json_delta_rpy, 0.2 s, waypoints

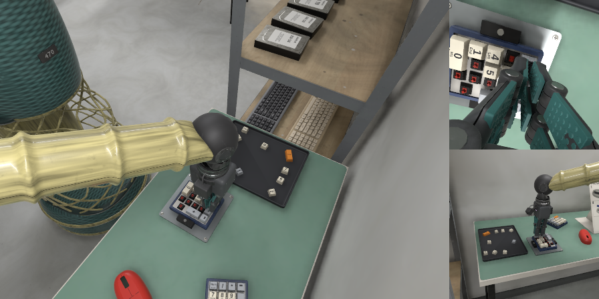R 784 -166 57, 0 -1 -100, 99 -12 0, 6. Camera 905 -425 658, -21 55 -81, 92 39 3

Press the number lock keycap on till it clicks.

{"arm": {"position": {"x": 0.7, "y": 0.5, "z": -8.3}, "grip": 0.07}}
